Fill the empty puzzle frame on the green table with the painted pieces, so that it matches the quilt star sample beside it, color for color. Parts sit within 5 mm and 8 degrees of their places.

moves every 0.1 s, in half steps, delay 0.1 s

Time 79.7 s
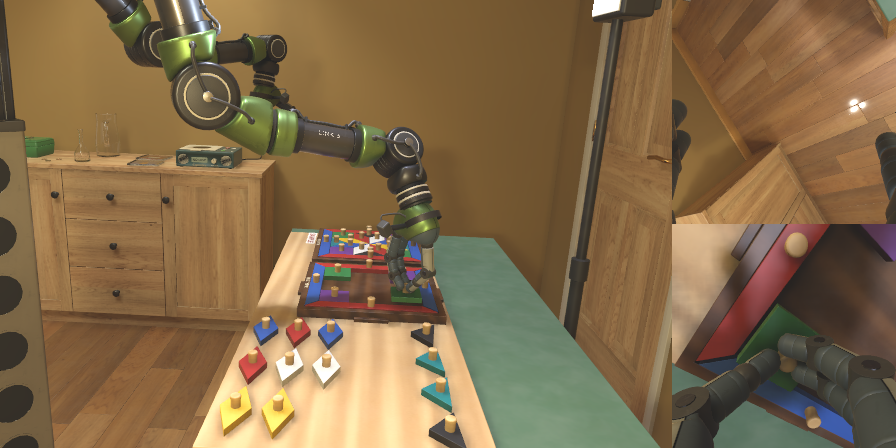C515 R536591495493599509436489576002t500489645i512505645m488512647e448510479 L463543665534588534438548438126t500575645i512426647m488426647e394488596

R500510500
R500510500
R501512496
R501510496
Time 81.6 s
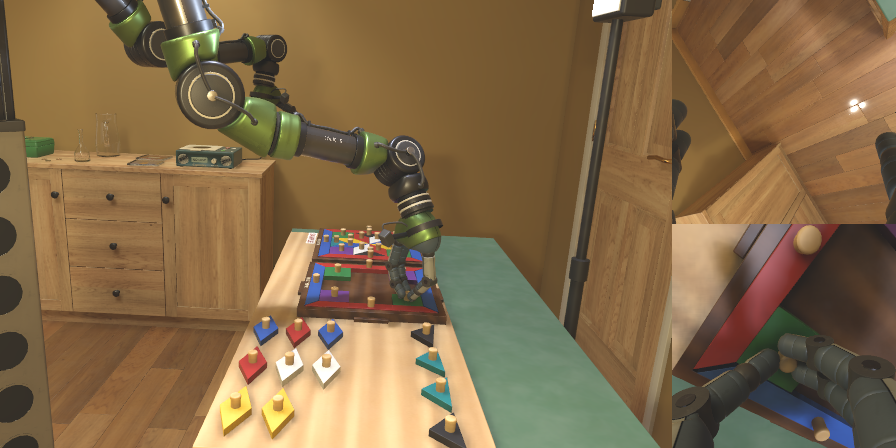C515 R537594495493599509436489576003t500489645i512505645m488512647e450510479 L463543665534588534438548438126t500575645i512426647m488426647e394488596

R497480499500502500500t500492500i500511501m500508500
R497468499i500511501m500506500
R499460496i500510501m500504500
R499460484500496500500i500506501
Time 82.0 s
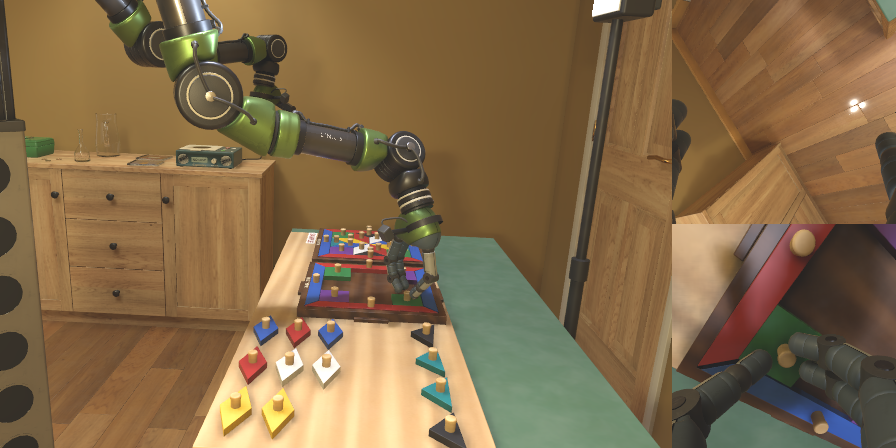C515 R536592494493599509437489577018t500482645i512514645m488519647e449510479 L463543665534588534438548438126t500575645i512426647m488426647e394488596

R501466462500492500500
R502480426500492500500
R504490392498494501500
R506496372497494499500t500499500
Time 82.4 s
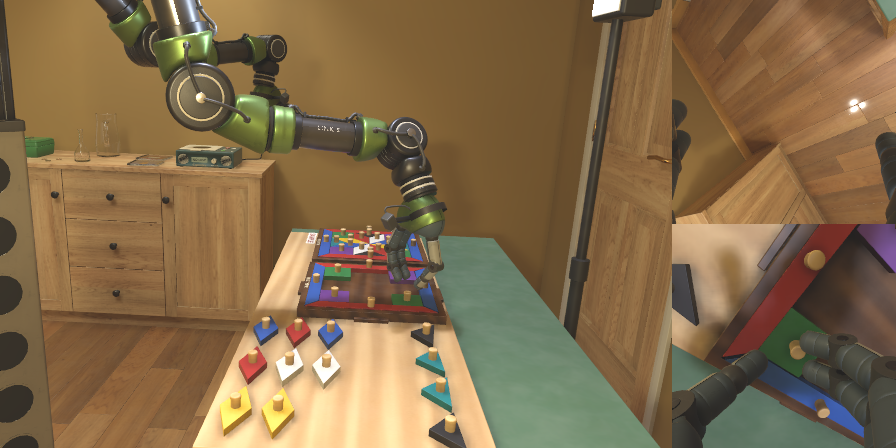C515 R537586488493599509435489575023t500480645i512519646m488520647e446511477 L463543665534588534438548438126t500575645i512426647m488426647e394488596

R506498366497494499500
R504500365497494499500
R503500367500494500500
R504506379500494500500
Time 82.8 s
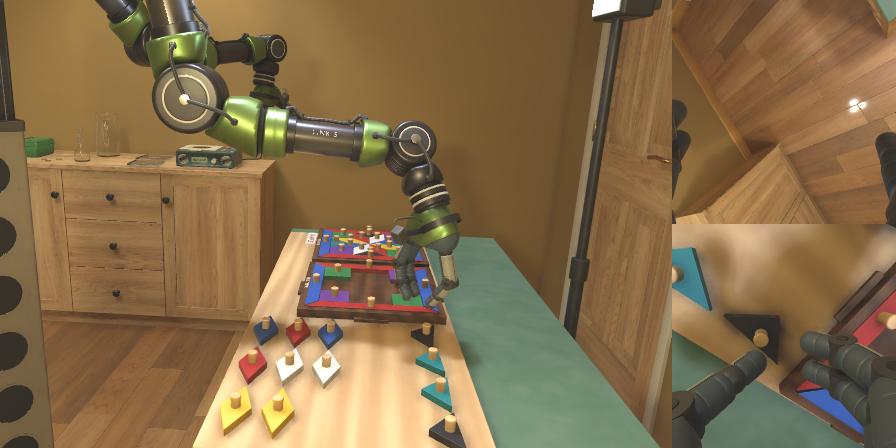C515 R538586465493599508432489572024t500479645i512519646m488520647e445511473 L463543665534588534438548438126t500575645i512426647m488426647e394488596

R503514394
R503520422497496499500
R500520446
R499514471
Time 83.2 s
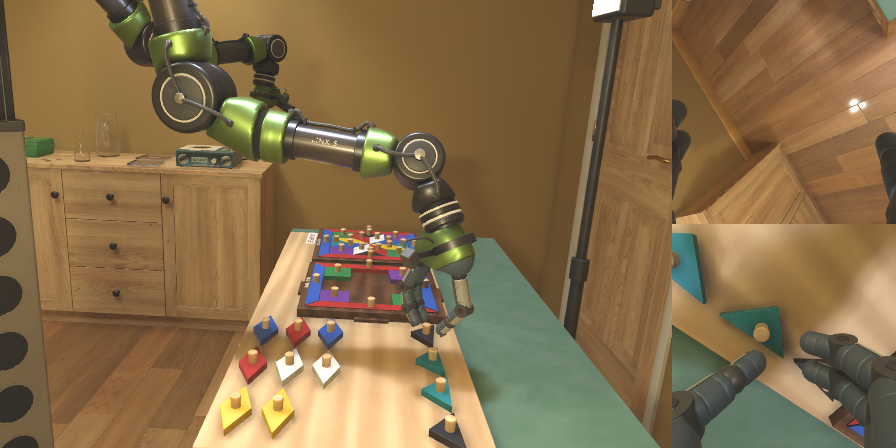C515 R539588446492599508430489570024t500479645i512519646m488520647e448510469 L463543665534588534438548438126t500575645i512426647m488426647e394488596

hold
hold
hold
hold
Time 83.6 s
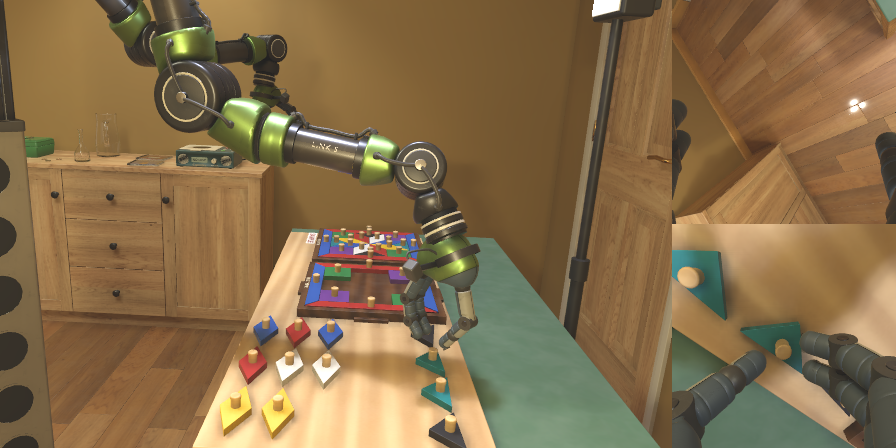C515 R539590442493599507429490570024t500479645i512519646m488520647e449510468 L463543665534588534438548438126t500575645i512426647m488426647e394488596

hold
R498498501
R499496503
hold
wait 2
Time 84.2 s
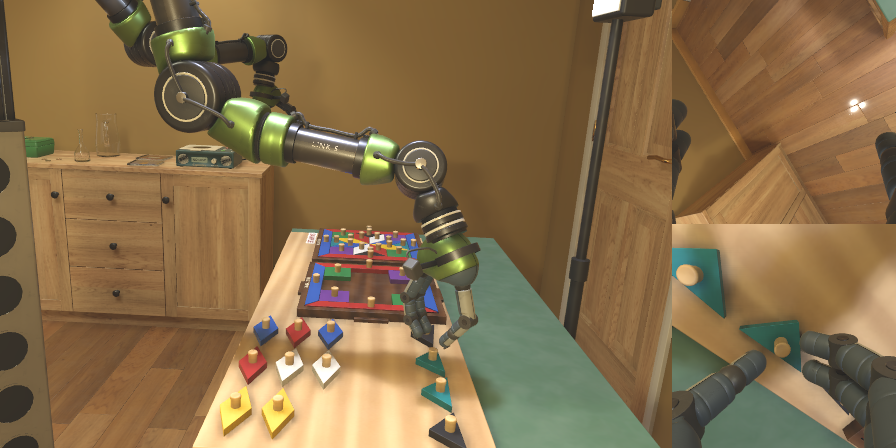C515 R539590442493599507429490570024t500479645i512519646m488520647e449510468 L463543665534588534438548438126t500575645i512426647m488426647e394488596

R497516499t500503500i500496500m500496500
R497532499502500499500t500504500m500495500
R497536497i500496500m500495500
R497528499t500504500i500496500m500495500
R497516499t500504500i500496500m500495500
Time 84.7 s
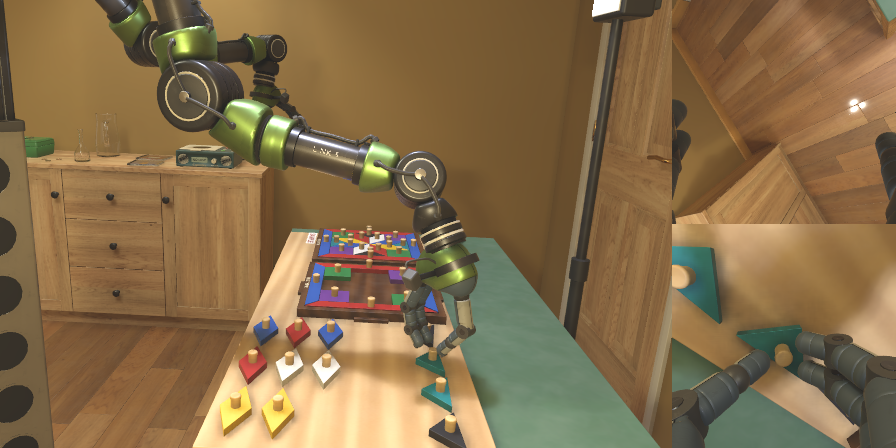C515 R539594442493599508429489570017t500482645i512516646m488516647e450510468 L463543665534588534438548438126t500575645i512426647m488426647e394488596

Rt500504500i500496500m500495500
Rt500504500i500495500m500494500
Rt500504500i500496500m500494499
Rt500499500i500495500m500499499
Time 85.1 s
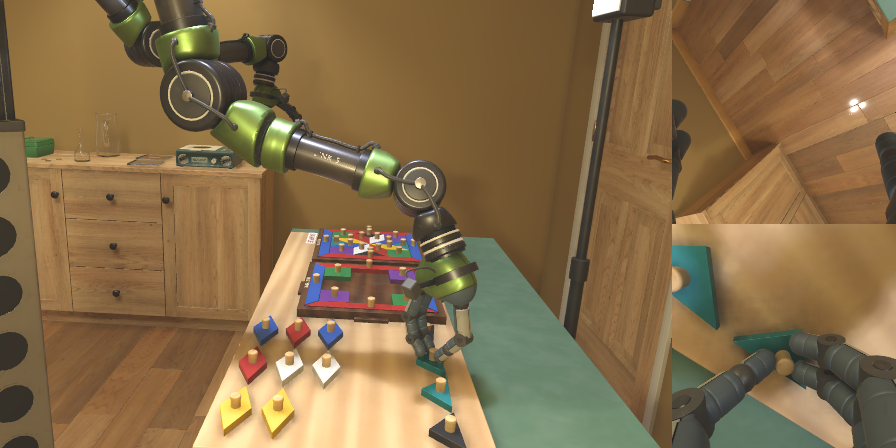C515 R539596442493599508429489570009t500486645i512512646m488512647e451509467 L463543665534588534438548438126t500575645i512426647m488426647e394488596

Ri500495500m500500499
Ri500495500
Rt500502499i500500499m500498499
Rt500506498i500499498m500495498
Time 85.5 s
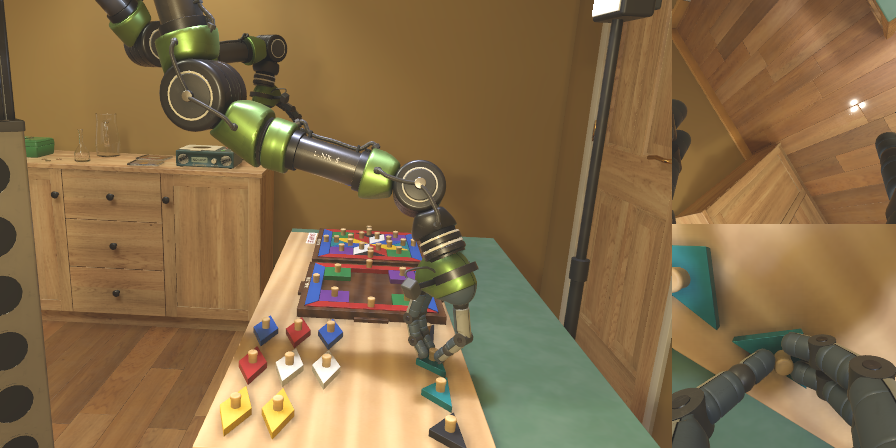C515 R539596442493599508429489570007t500485645i512506647m488511647e451509467 L463543665534588534438548438126t500575645i512426647m488426647e394488596

hold
hold
R496486501t500503499m500494498
R496474501
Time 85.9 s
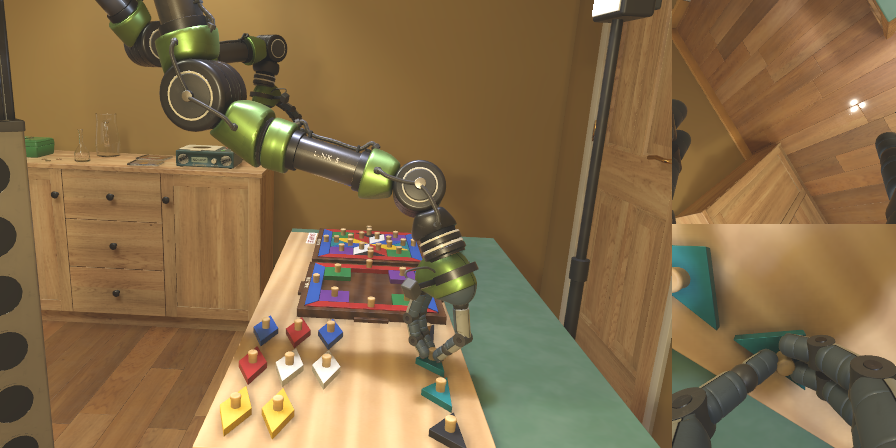C515 R539596442493599508429489570004t500487645i512505645m488511646e451509467 L463543665534588534438548438126t500575645i512426647m488426647e394488596

R498460501
R499454503
R499450517
R498454540
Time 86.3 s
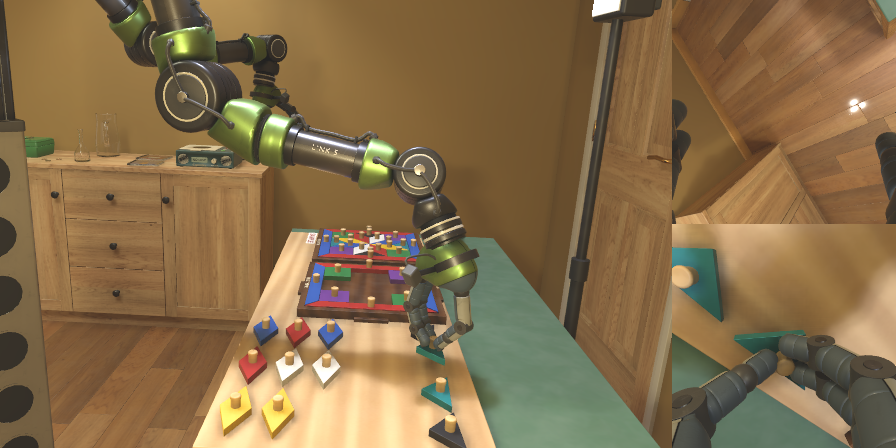C515 R539591442493599508429489570004t500487645i512505645m488511646e449510468 L463543665534588534438548438126t500575645i512426647m488426647e394488596

R498468580
R498484614500502500500
R499494637
R499498643500502500500
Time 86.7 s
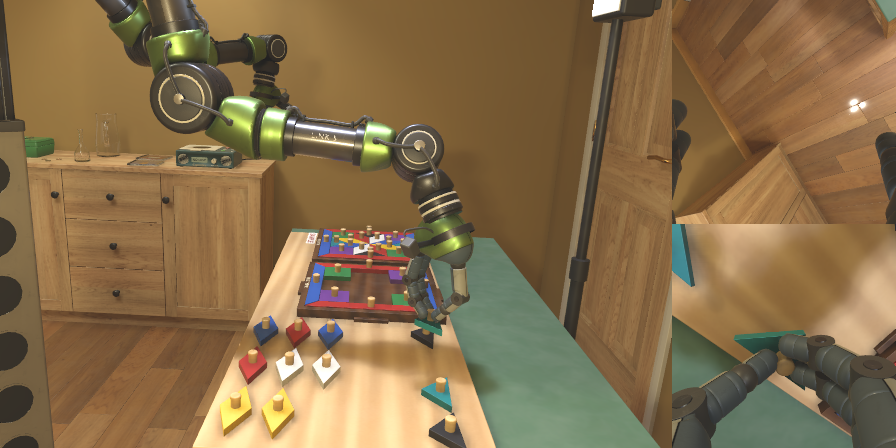C515 R539585455493599508430489570004t500487645i512505645m488511646e446511471 L463543665534588534438548438126t500575645i512426647m488426647e394488596

R499498645
R499498643500502500500
R500498642
R500498640
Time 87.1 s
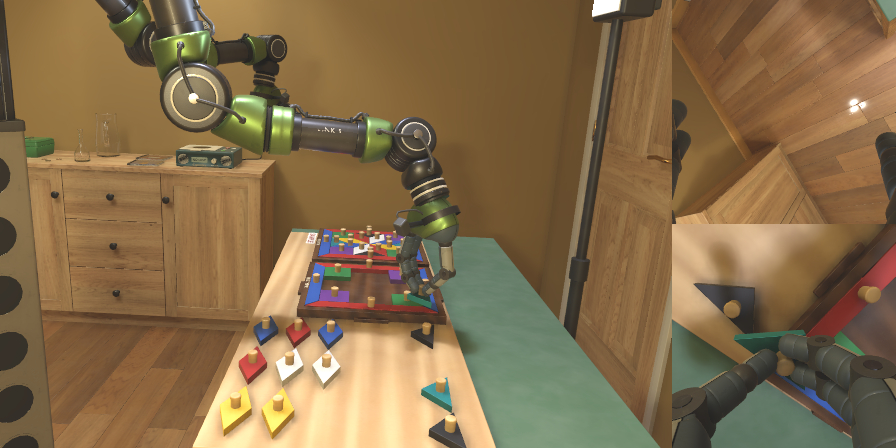C515 R539585480493600507430490571004t500487645i512505645m488511646e447510476 L463543665534588534438548438126t500575645i512426647m488426647e394488596

R498498628
R499498611
R498506582503502501500
R499514557
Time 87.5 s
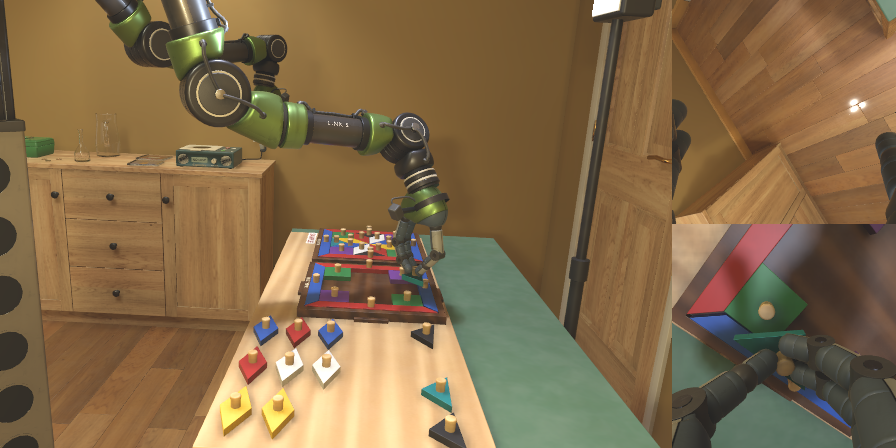C515 R540585504493600507431490571004t500487645i512505645m488511646e452509482 L463543665534588534438548438126t500575645i512426647m488426647e394488596

R499520530
R497522511
R498518501
R497516499
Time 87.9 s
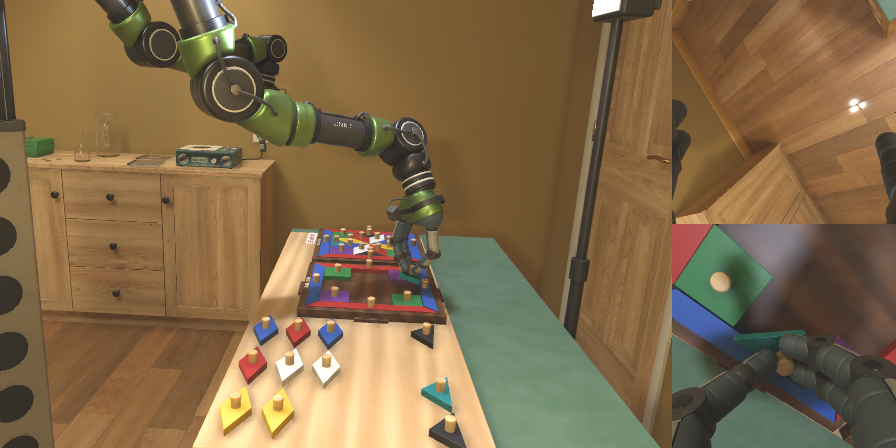C515 R540588512493599508431489572004t500487645i512505645m488511646e456507486 L463543665534588534438548438126t500575645i512426647m488426647e394488596

hold
R497504499
hold
hold
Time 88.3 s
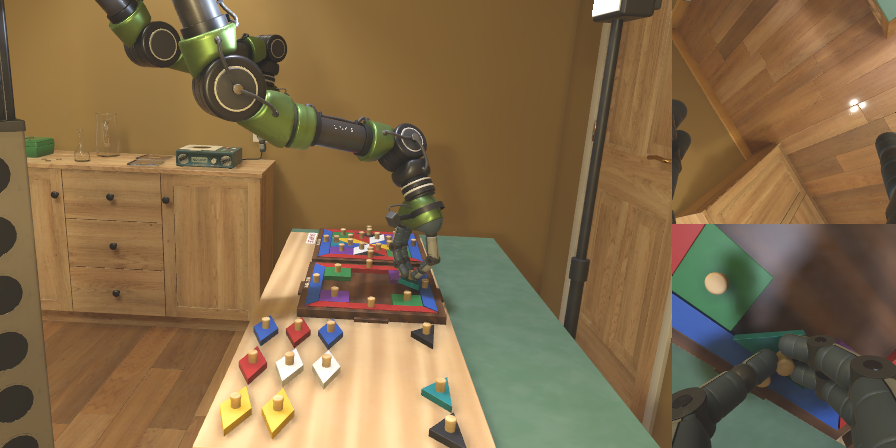C515 R540590512493599508431489572004t500487645i512505645m488511646e456507486 L463543665534588534438548438126t500575645i512426647m488426647e394488596

hold
hold
R497498497
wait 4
R500500500501498496500
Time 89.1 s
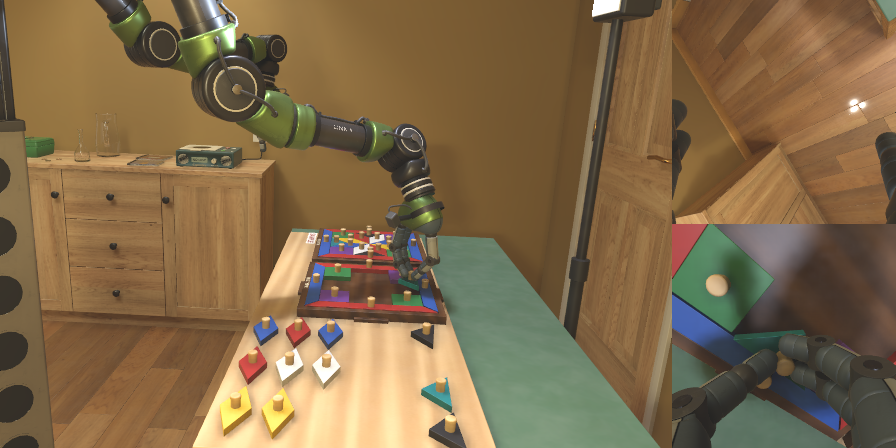C515 R540591511493599508431489572004t500487645i512505645m488511646e456507486 L463543665534588534438548438126t500575645i512426647m488426647e394488596

R500502500502496493500
R497508499502496493500
R497510499
R497512499
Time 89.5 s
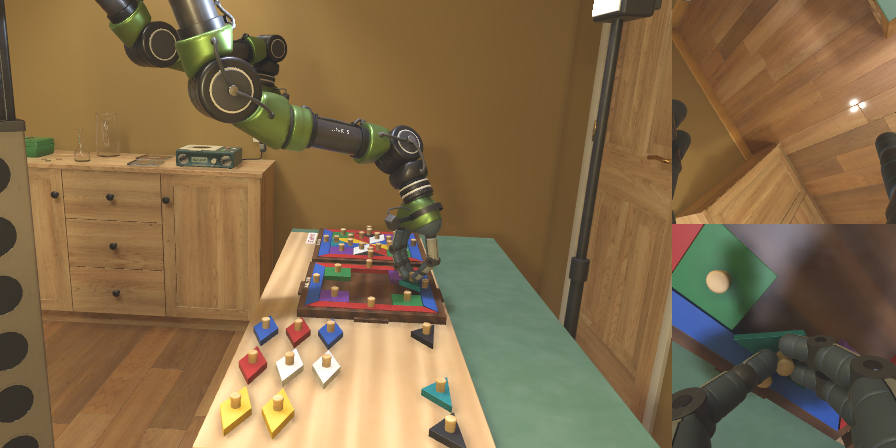C515 R540591511496600509430491570004t500487645i512505645m488511646e455508485 L463543665534588534438548438126t500575645i512426647m488426647e394488596

R499512498
R501510497
R501510497
hold
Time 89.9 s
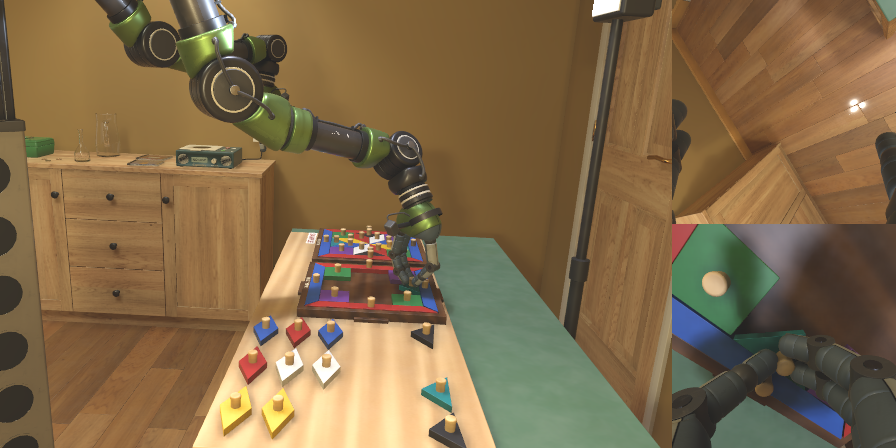C515 R540594511496600509429491570004t500487645i512505645m488511646e455507485 L463543665534588534438548438126t500575645i512426647m488426647e394488596

hold
hold
Rt500502500m500495499
R497498499500502500500t500501500m500498500
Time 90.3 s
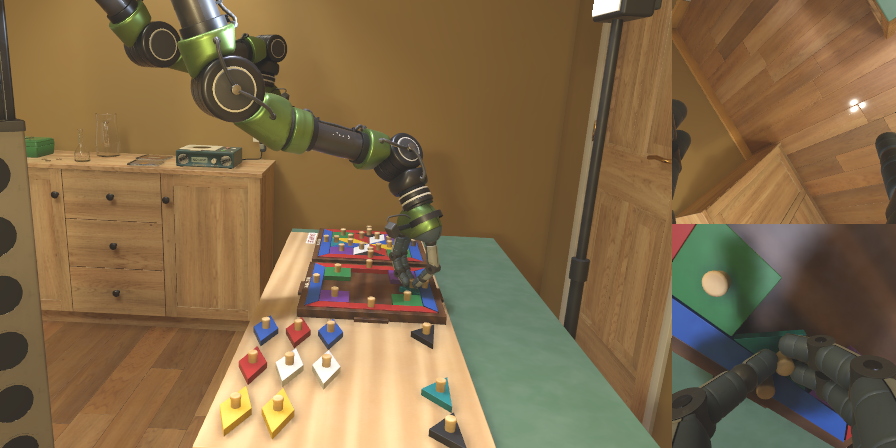C515 R540595511496600509429491570004t500487645i512505645m488511646e456507485 L463543665534588534438548438126t500575645i512426647m488426647e394488596

R497498499500504500500t500499500i500501500m500501500
R497496499t500498499i500503500m500502499
R497490499t500497499i500504500m500504499
R497480499t500496500i500505500m500505500
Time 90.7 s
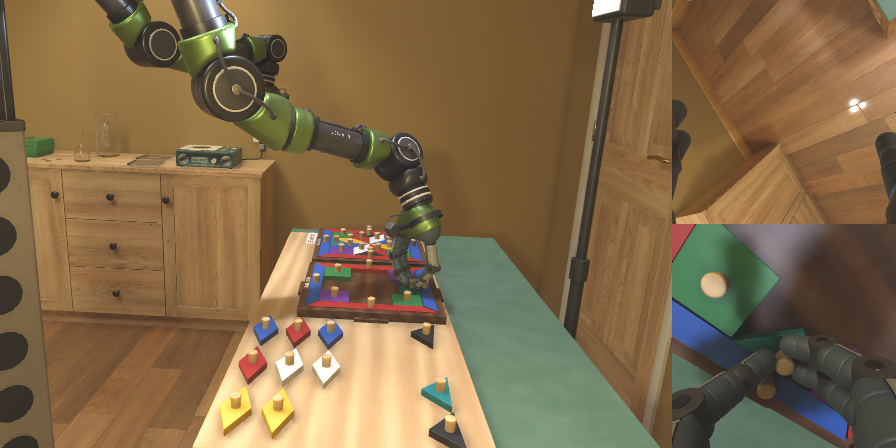C515 R540594511496600509431491572007t500486645i512507645m488512646e456507485 L463543665534588534438548438126t500575645i512426647m488426647e394488596

R498468501t500494500i500510501m500507500
R499460496t500495501i500510502
R498460480501498502500i500508502m500504500
R498466454499496503500i500505501
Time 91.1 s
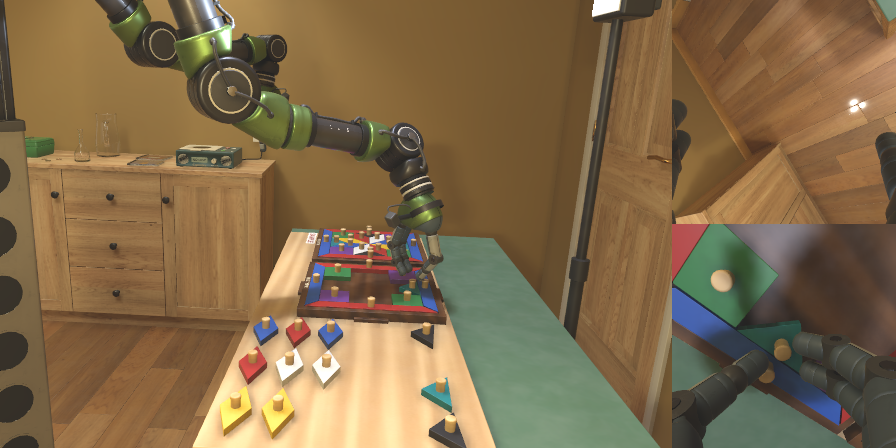C515 R541589511496600509431491571020t500480645i512516646m488519646e454508485 L463543665534588534438548438126t500575645i512426647m488426647e394488596

R498478413499496503500
R499488375499498503500
R497496350499498504500
R498500346
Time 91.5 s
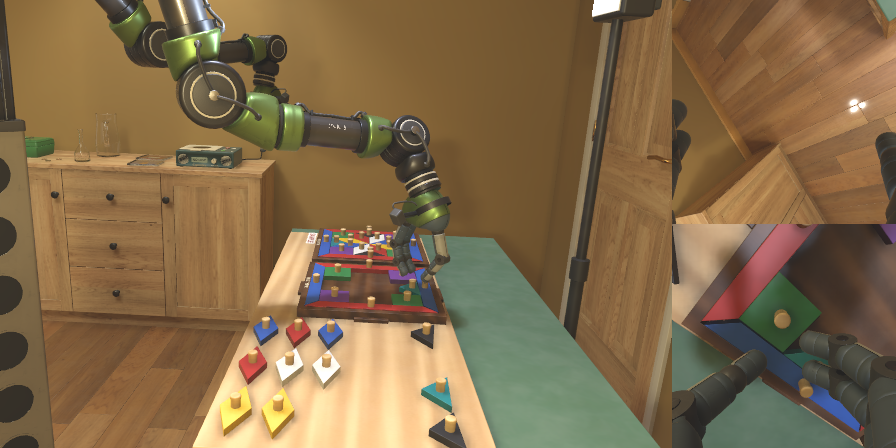C515 R540585495494599508430490570023t500479645i512519646m488520646e450510480 L463543665534588534438548438126t500575645i512426647m488426647e394488596

R498506358
R497514377498500501500
R497520409
R497520438
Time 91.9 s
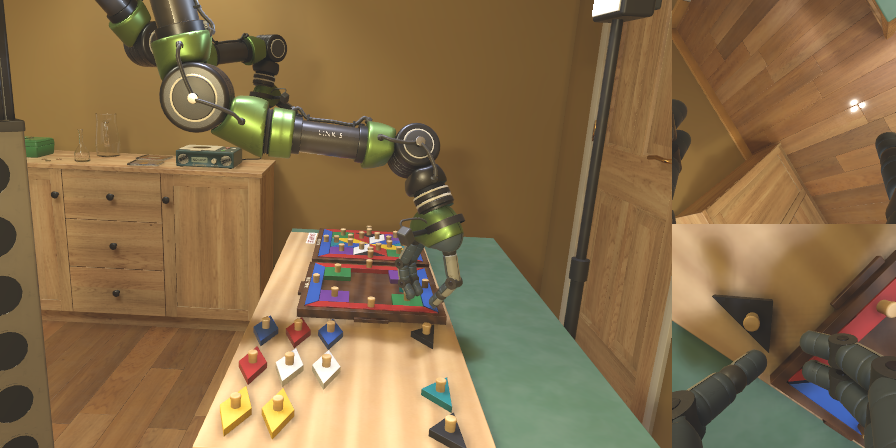C515 R540587470492599508429489570023t500479645i512520646m488520646e447510474 L463543665534588534438548438126t500575645i512426647m488426647e394488596

R498514467
hold
hold
hold
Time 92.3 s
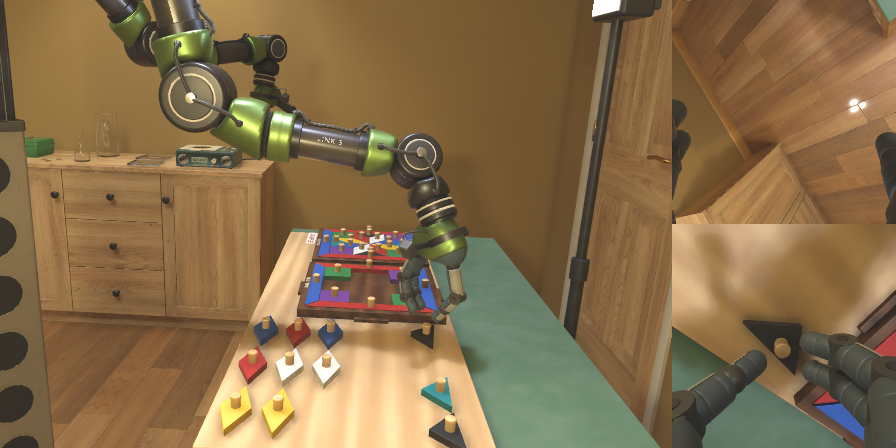C515 R540590464492599508429489570023t500479645i512520646m488520646e448510472 L463543665534588534438548438126t500575645i512426647m488426647e394488596

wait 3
R498498501
hold
hold
R498516501t500505500i500495500m500495500
R498530501
R498536501
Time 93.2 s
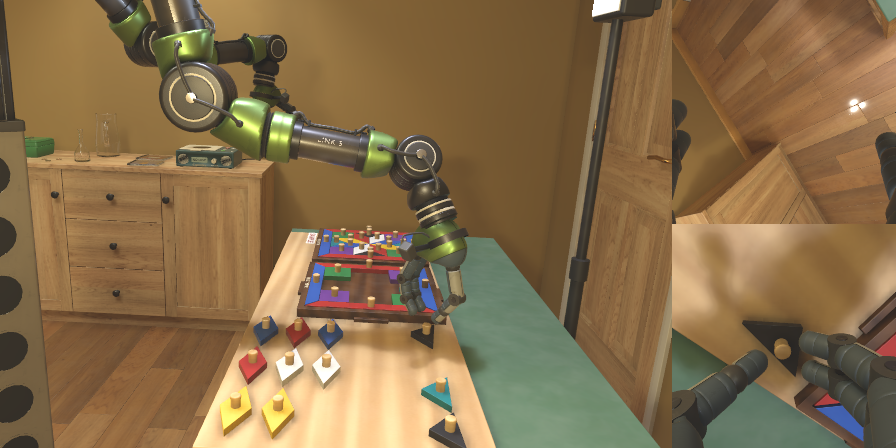C515 R540591464492599508429489570020t500481645i512518646m488518646e448510473 L463543665534588534438548438126t500575645i512426647m488426647e394488596

R498528501t500505500i500495500m500495500
R498516501t500505500i500495500m500495500
R497506499
R497500499t500505500i500495500m500495500
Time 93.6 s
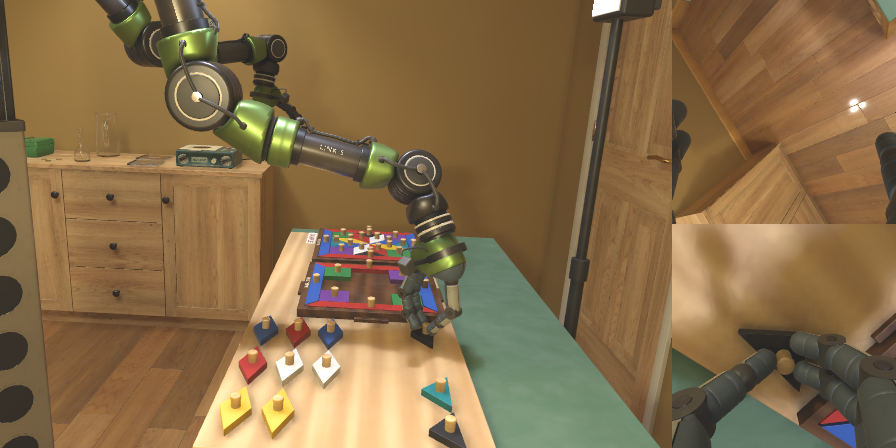C515 R540596464492599508429489570009t500487645i512512647m488513647e450510473 L463543665534588534438548438126t500575645i512426647m488426647e394488596

Rt500499500i500495500m500500499
Rt500499500i500495500
Ri500495500m500500499
Rt500505498i500499499m500496499
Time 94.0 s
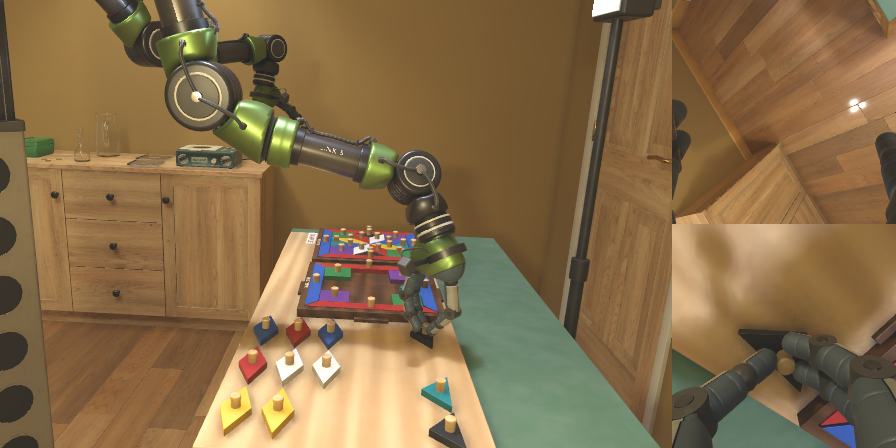C515 R540596464492599508429489570006t500486646i512507647m488513646e450510473 L463543665534588534438548438126t500575645i512426647m488426647e394488596

Rt500507498i500499499m500494499
hold
hold
R498486501m500494498
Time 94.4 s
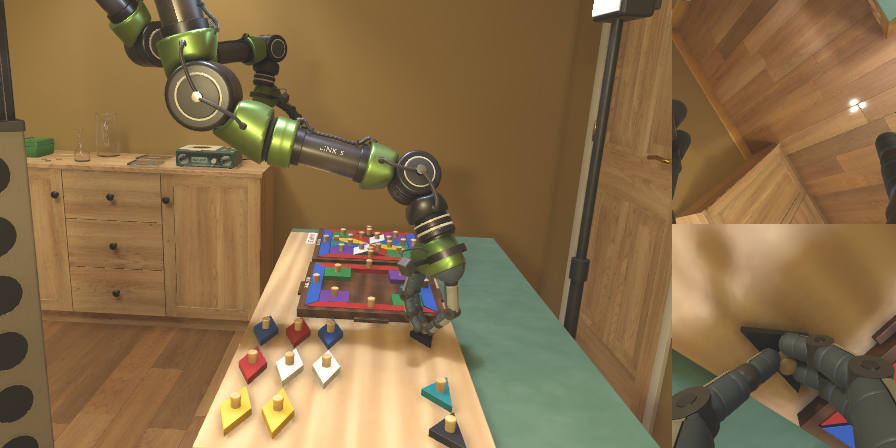C515 R540596464492599508429489570003t500489645i512505646m488513647e450510473 L463543665534588534438548438126t500575645i512426647m488426647e394488596

R498474501
R497460499t500503499m500493498
R496454501500502500500
R492452507500510500500
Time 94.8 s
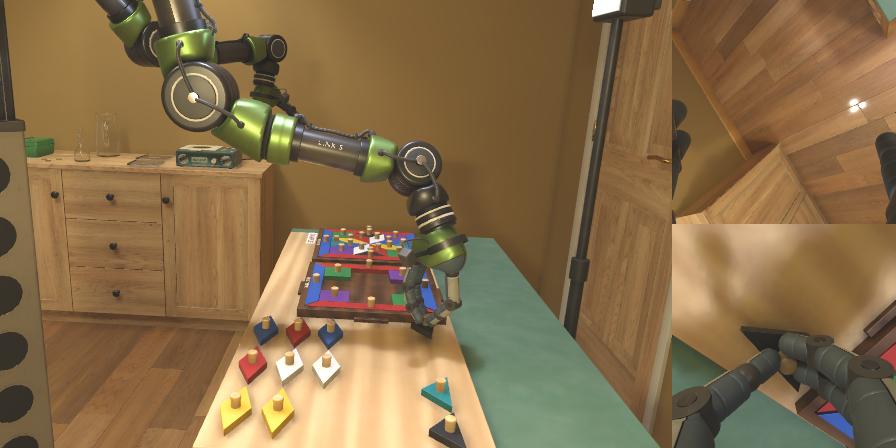C515 R540592464493599507429489570003t500489645i512505646m488513647e449510473 L463543665534588534438548438126t500575645i512426647m488426647e394488596

R484456517500524500500
R470468532500546500500
R460484546500566500500
R453494557500578500500
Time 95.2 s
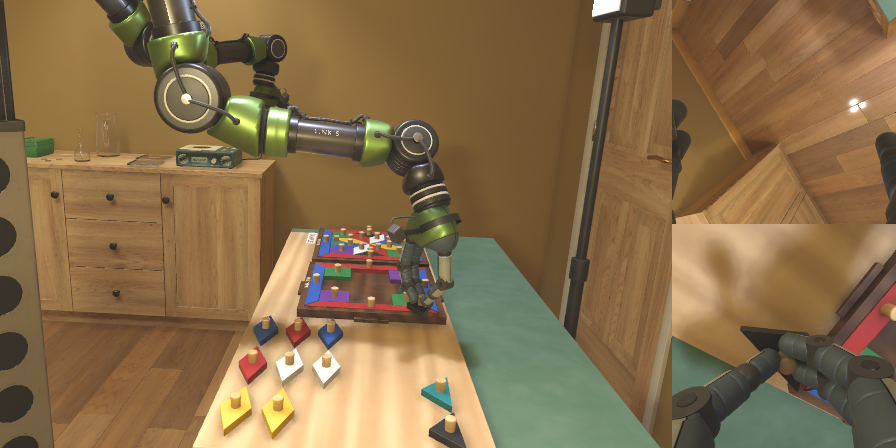C515 R537585468494599509444489582003t500489645i512505646m488512647e446511473 L463543665534588534438548438126t500575645i512426647m488426647e394488596

R452498561500582500500
R452498561500582500500
R452498561501582502500
R452498561501582502500
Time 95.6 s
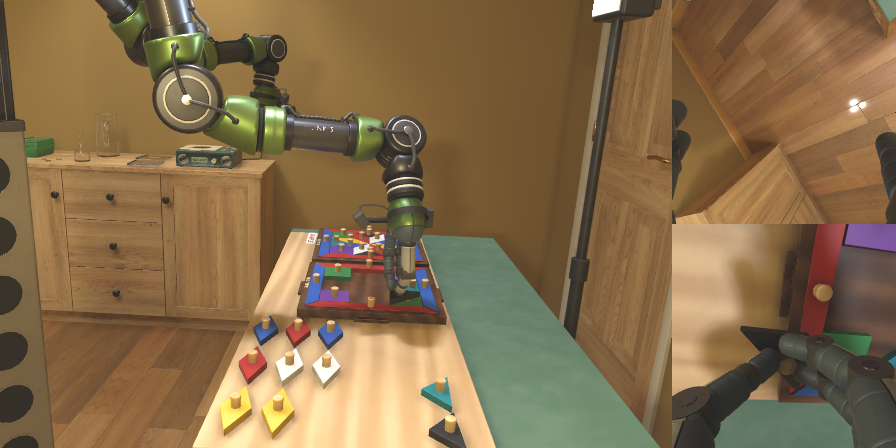C515 R529585479500599510490490599003t500489645i512505646m488512647e443511475 L463543665534588534438548438126t500575645i512426647m488426647e394488596

R454498560501582502500
R458500555501576502500
R464500547501566502500
R473506536501548502500
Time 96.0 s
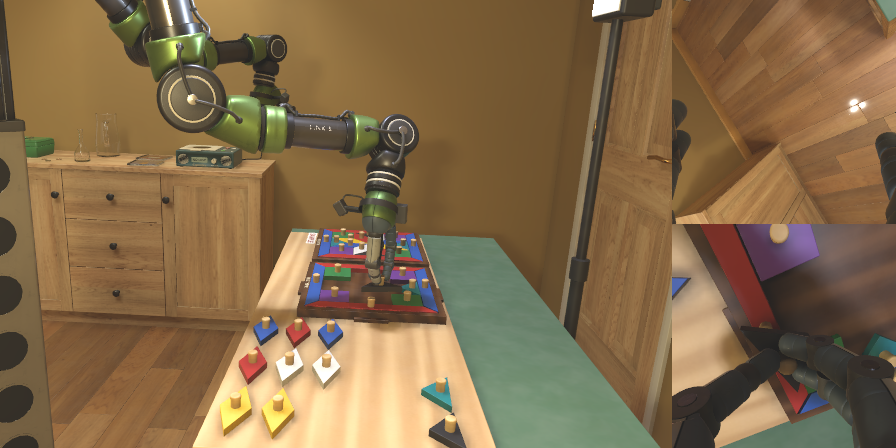C515 R521585490504599509538490592003t500489645i512505646m488512647e443511477 L463543665534588534438548438126t500575645i512426647m488426647e394488596

R482514524500534500500
R489520512
R495522504502508499500
R498520501
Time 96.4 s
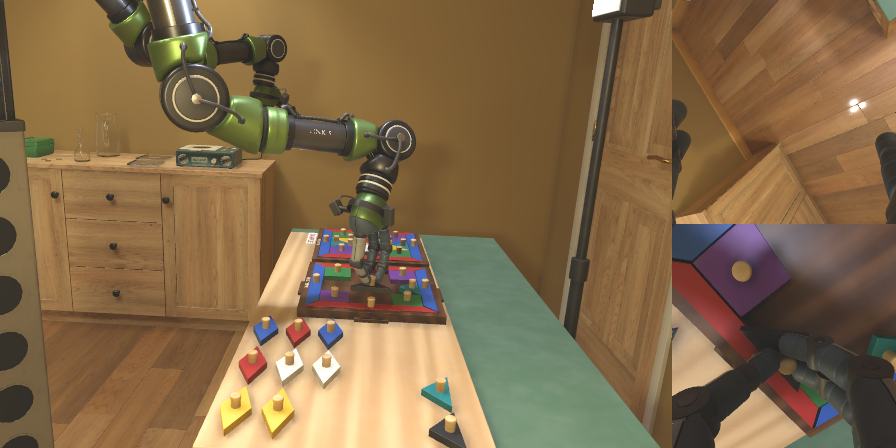C515 R518587494506599508555490583003t500489645i512505646m488512647e444511478 L463543665534588534438548438126t500575645i512426647m488426647e394488596

R498518501
hold
R497504499
hold
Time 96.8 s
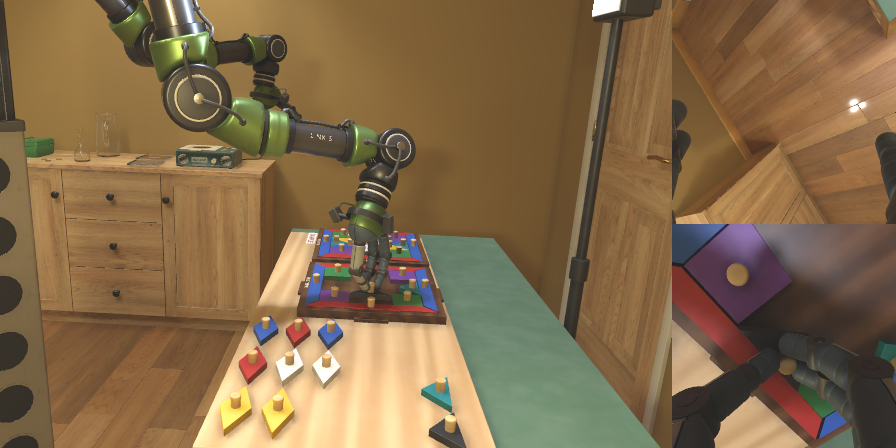C515 R518590494506599509556489582003t500489645i512505646m488512647e445511478 L463543665534588534438548438126t500575645i512426647m488426647e394488596

Rt500503499m500493497
hold
hold
R497500497499498498500
R496504495499498496500
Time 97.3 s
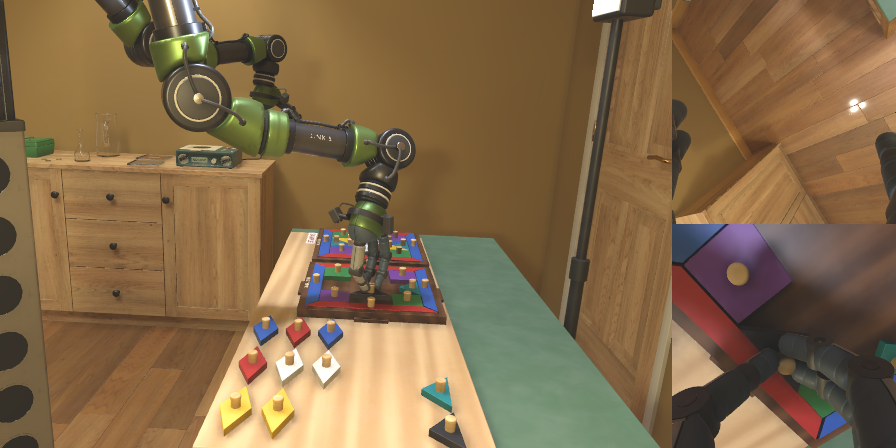C515 R518591494506599509556489582003t500489646i512505646m488512647e445511478 L463543665534588534438548438126t500575645i512426647m488426647e394488596

R497508497499498496500
R497510497
R497510499
R499510498
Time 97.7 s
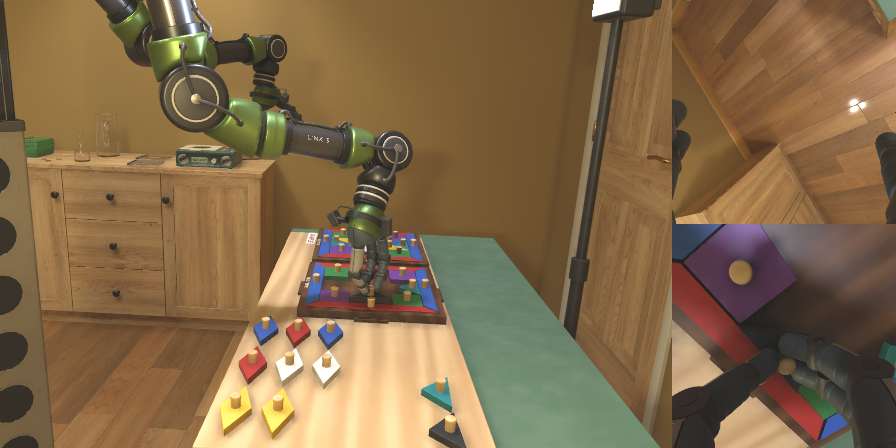C515 R518592494508599508555489583003t500489646i512505646m488512647e444511478 L463543665534588534438548438126t500575645i512426647m488426647e394488596

R499512498
R499512496
hold
hold
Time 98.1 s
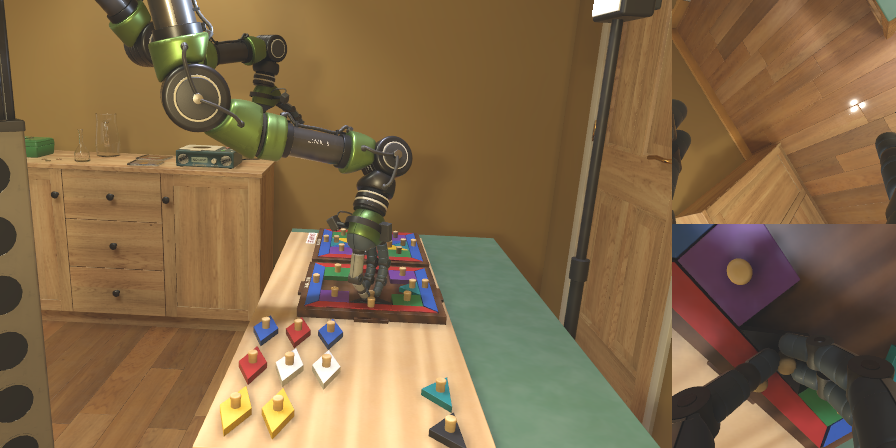C515 R518594493508599508554489583003t500489646i512505646m488512647e445511478 L463543665534588534438548438126t500575645i512426647m488426647e394488596

hold
hold
hold
R497500497
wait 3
R497500499500502500500t500502499m500496498
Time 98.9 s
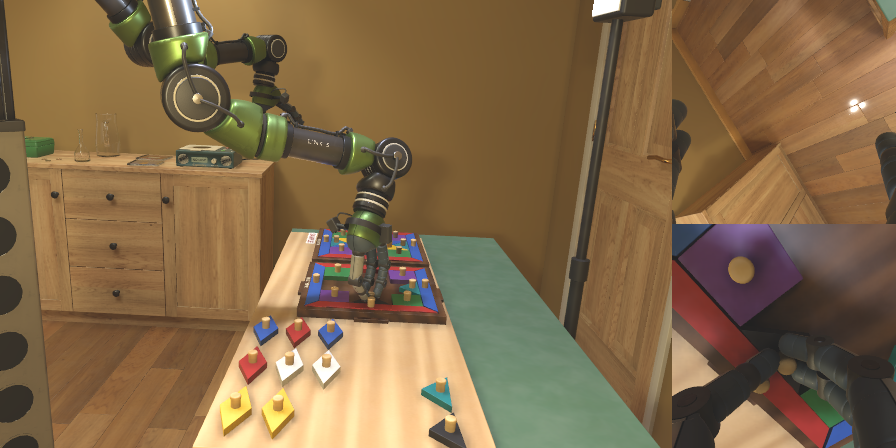C515 R518595493508599508554489583003t500489646i512505646m488512647e445511478 L463543665534588534438548438126t500575645i512426647m488426647e394488596

Rt500501500m500499500
R499498498500504500500t500499500i500501500m500501500
Rt500497500i500503500m500502500
R500490500t500496500i500504500m500503500
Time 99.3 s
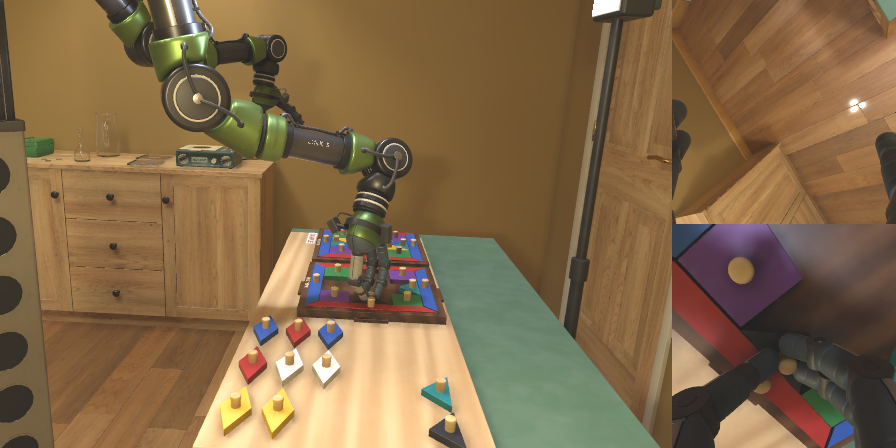C515 R518595493508599508556489582004t500488646i512506646m488513647e445511478 L463543665534588534438548438126t500575645i512426647m488426647e394488596

R498482501t500495500i500505500m500504500
R498468501t500492500i500512501m500507500
R497460497t500494500m500505500
R502460480500494500500
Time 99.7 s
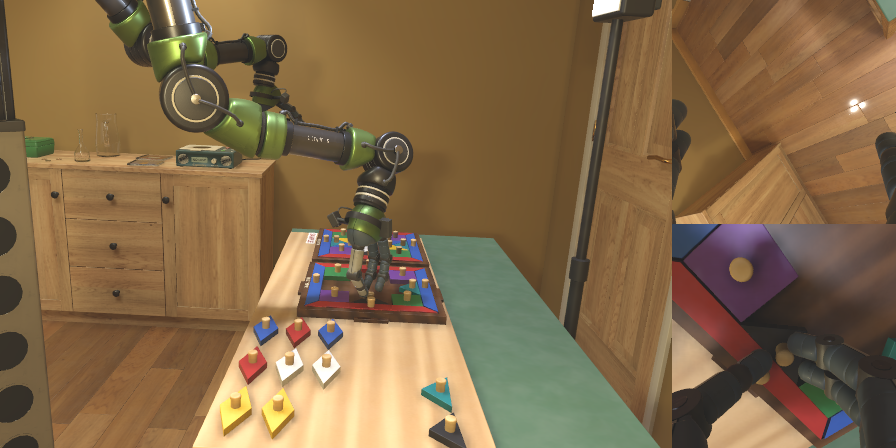C515 R518591493508599508556489582017t500481646i512514646m488518647e444511478 L463543665534588534438548438126t500575645i512426647m488426647e394488596

R505466456501488502500i500504500
R515478420501480502500
R521490387501474502500
R527496364501472502500
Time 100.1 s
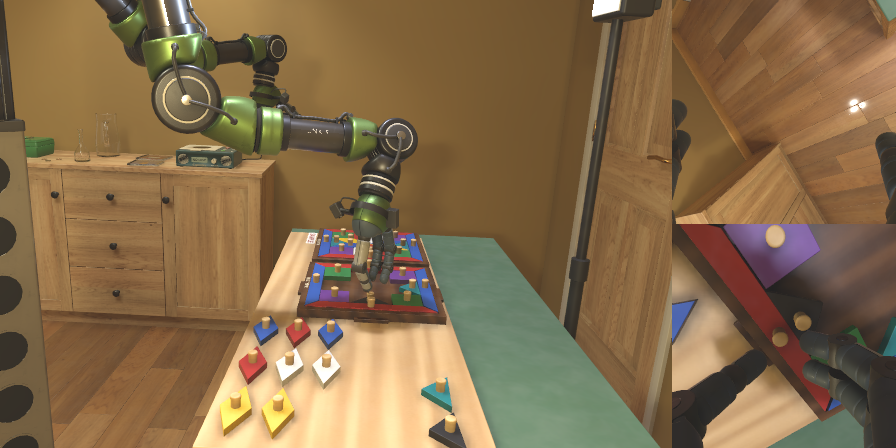C515 R520586484506599509549489586024t500479646i512519646m488520647e442511476 L463543665534588534438548438126t500575645i512426647m488426647e394488596

R526498356499470503500
R526498356498470501500
R526498356497470499500
R527498358497470499500
